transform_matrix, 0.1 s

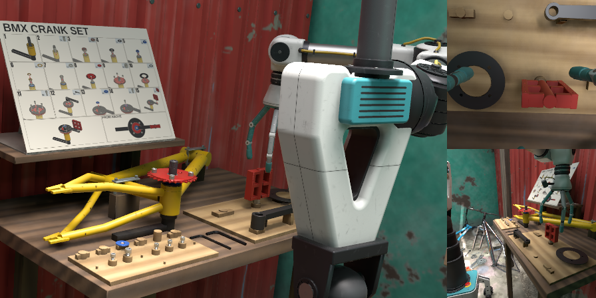R 592 -376 129, -1 0 -100, 32 95 0, 136, tips 0 -74 200, 65 37 200, -65 37 200. Base. Camera -675 800 531, 76 -61 -22, -60 -79 11
matrix: -0.948 0.318 -0.007 0.592 0.318 0.948 0.003 -0.376 0.007 0.001 -1.000 0.129; gripper: 0.136; thumb: 0.000 -0.074 0.200; index: 0.065 0.037 0.200; middle: -0.065 0.037 0.200
base: 0.000 0.000 0.000

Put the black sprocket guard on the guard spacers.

matrix: -0.944 0.329 0.000 0.604 0.329 0.944 -0.003 -0.433 0.000 -0.003 -1.000 0.104
